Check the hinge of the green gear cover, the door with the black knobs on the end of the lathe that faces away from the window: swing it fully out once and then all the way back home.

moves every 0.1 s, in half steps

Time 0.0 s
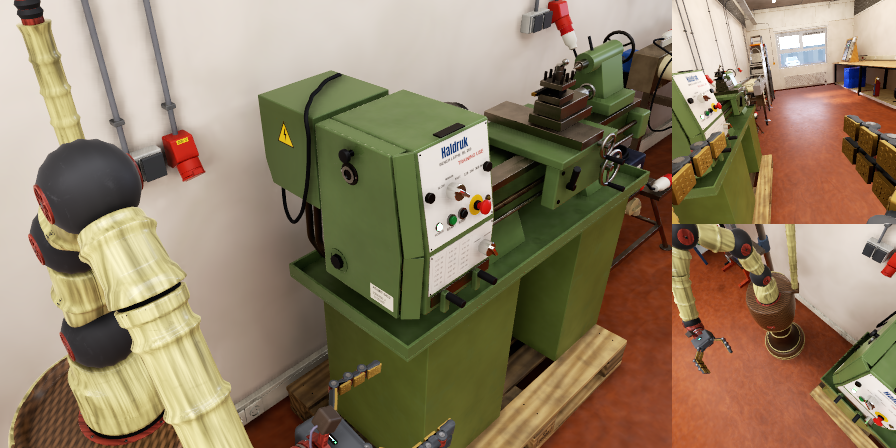C533 R517668392578507562562507422132e423578396

R498496504500500500460
R493494516498500501460
R487488536497500502460
R480480562492500503500
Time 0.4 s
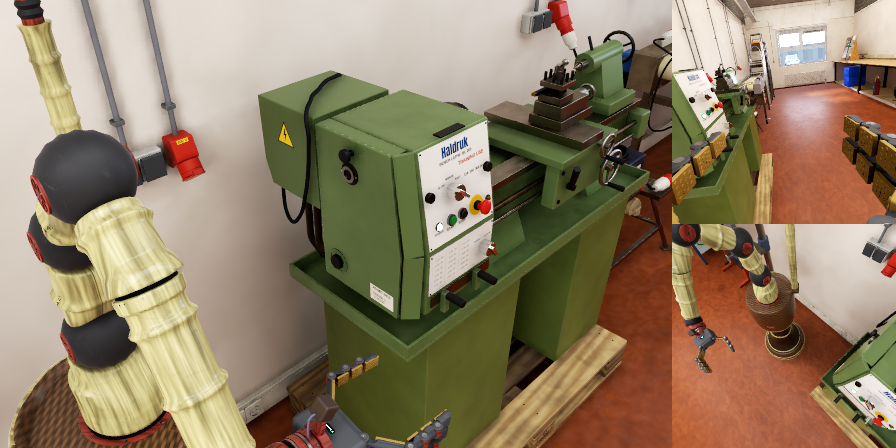C533 R515667397578509562561507421132e422576399

R475474584490500504500
R472472595489500505500
R470472599489500505500
R470470599490500506500
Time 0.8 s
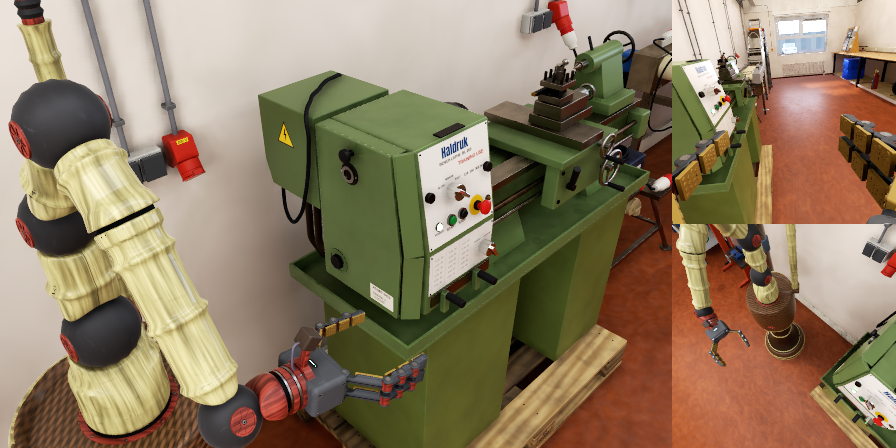C533 R510662417579517560560502420122e411567416

R471470601488500507460
R469470602487500506460
R468470600489500505460
R468472600490500506461
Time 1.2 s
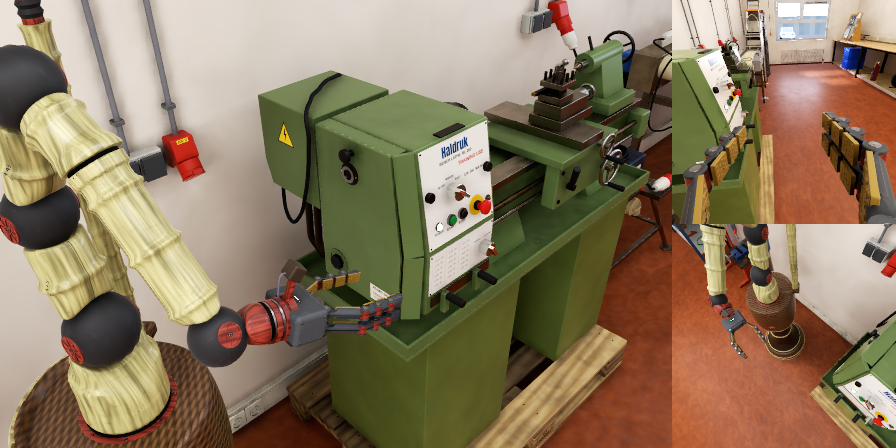C533 R504656439578525557559498419092e391562435

R470472599490500506500
R470470599489498505500e384512537
R470470599489498505500
R471470596490500506500
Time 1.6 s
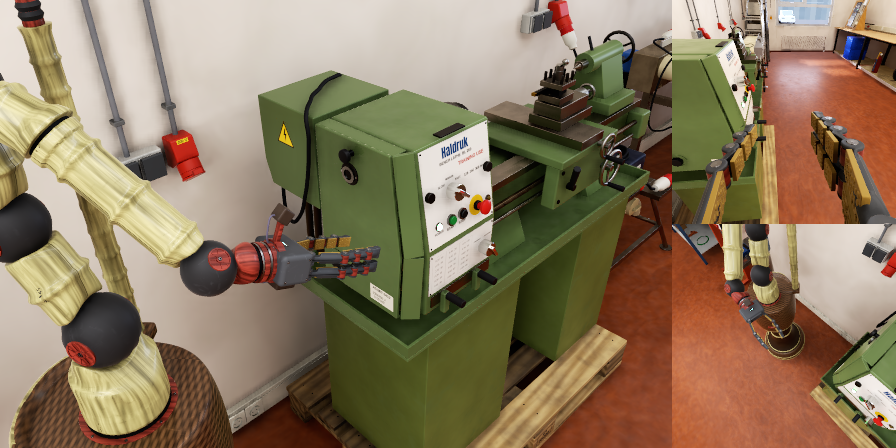C533 R498651462577534554559494419063e366564444

R472472591490500506500
R474474587490500506500
R477474588489500505500
R477474588489500505500
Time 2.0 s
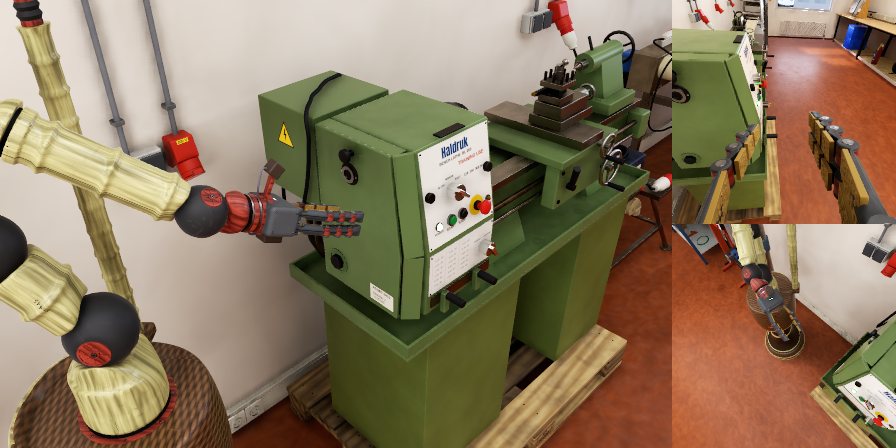C533 R493646481576541549558489419061e350567432

R477476588492498505500
R478478589492498505500
R480478593490500506500
R477478595487500506500e566482459
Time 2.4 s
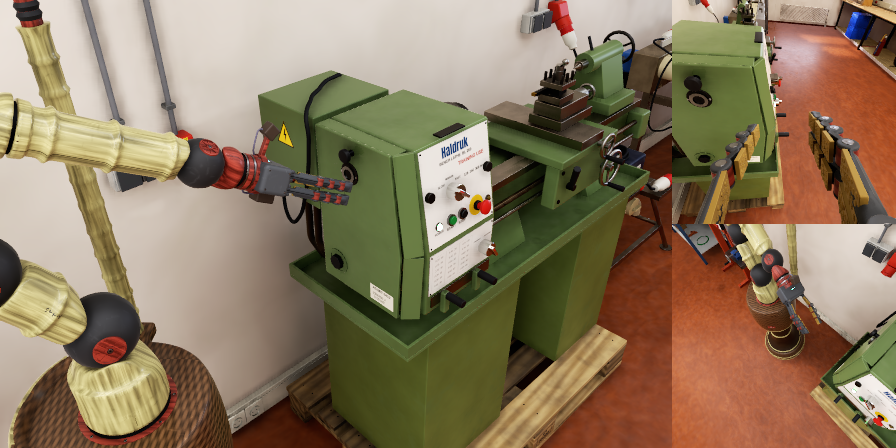C533 R488641501575549545558485420061e355568417

R476480598487500506500
R479478603487500506500
R478486604485500510500
R478484604485500510500
